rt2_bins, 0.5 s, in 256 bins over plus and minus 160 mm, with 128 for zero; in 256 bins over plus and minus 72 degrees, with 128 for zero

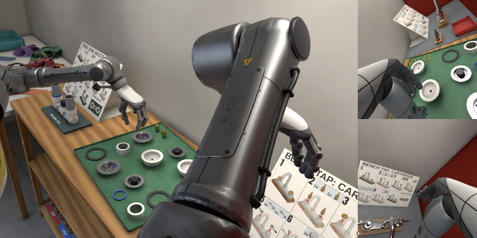R 668 -140 489, 0 0 -100, 100 0 0, 104, tips 9 -10 133, 25 112 135, 7 113 135, -11 113 131. L 433 517 176, 0 0 -100, -86 51 0, 36, tips 14 -25 134, 26 -77 136, 7 -77 135, -11 -43 72. Base. Camera 432 -558 843, 14 85 -51, 99 -14 5

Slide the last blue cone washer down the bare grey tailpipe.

0 128 128 128 128 128 128 0 128 128 128 128 128 128 128 128 128 128 128 128 117 62 102 128 128 94 167 128 128 128 128 128 128 128 128 128 128 128 128 128 128 128
